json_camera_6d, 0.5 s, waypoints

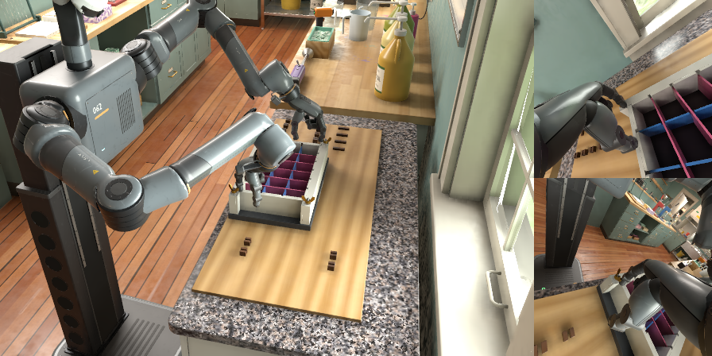R -44 40 1327, -2 83 56, -44 -51 74, 40, tips 17 8 124, 27 86 125, 6 44 75, -13 40 67. L 129 -131 1587, 1 83 56, -100 -2 4, 39, tips 17 -9 124, 27 -84 125, 6 -44 74, -13 -40 67. Base. Camera 874, 0 -84 -55
{"right": {"position": [-0.044, 0.040, 1.327], "rotation": [-0.898, 0.234, -0.373, -0.440, -0.508, 0.740], "gripper": 0.040, "thumb": [0.017, 0.008, 0.124], "index": [0.027, 0.086, 0.125], "middle": [0.006, 0.044, 0.075], "ring": [-0.013, 0.040, 0.067]}, "left": {"position": [0.129, -0.131, 1.587], "rotation": [-0.041, 0.556, -0.830, -0.999, -0.017, 0.037], "gripper": 0.039, "thumb": [0.017, -0.009, 0.124], "index": [0.027, -0.084, 0.125], "middle": [0.006, -0.044, 0.074], "ring": [-0.013, -0.040, 0.067]}, "base": [0.000, 0.000, 0.000]}

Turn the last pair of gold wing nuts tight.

{"right": {"position": [-0.068, 0.045, 1.319], "rotation": [-0.897, 0.234, -0.374, -0.441, -0.506, 0.741], "gripper": 0.037, "thumb": [0.017, 0.009, 0.124], "index": [0.027, 0.081, 0.124], "middle": [0.006, 0.044, 0.075], "ring": [-0.013, 0.040, 0.066]}, "left": {"position": [0.142, -0.144, 1.605], "rotation": [-0.037, 0.556, -0.830, -0.999, -0.017, 0.033], "gripper": 0.037, "thumb": [0.017, -0.009, 0.124], "index": [0.027, -0.081, 0.125], "middle": [0.006, -0.044, 0.074], "ring": [-0.013, -0.040, 0.067]}, "base": [0.000, 0.000, 0.001]}
